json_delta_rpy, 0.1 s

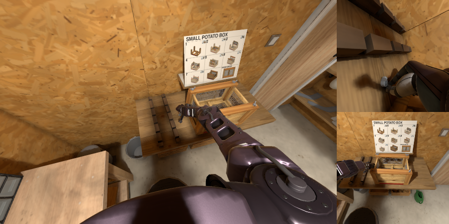R 608 -219 17, 16 -33 -93, 87 50 -3, 0, tips 12 32 105, 14 45 106, 5 37 63, -8 33 56, -18 33 50. Base. Head -11 54. Camera 123 -17 753, 57 -11 -81, -20 -98 0

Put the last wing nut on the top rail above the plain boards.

{"arm": {"thumb": {"thumb_x": 0.7, "thumb_y": 4.9, "thumb_z": -1.3}, "index": {"index_x": 0.9, "index_y": -4.5, "index_z": -2.3}, "middle": {"middle_x": 0.0, "middle_y": 0.0, "middle_z": -1.8}, "ring": {"ring_x": 0.0, "ring_y": 0.0, "ring_z": -1.6}, "little": {"little_x": -0.1, "little_y": 0.0, "little_z": -1.5}}}
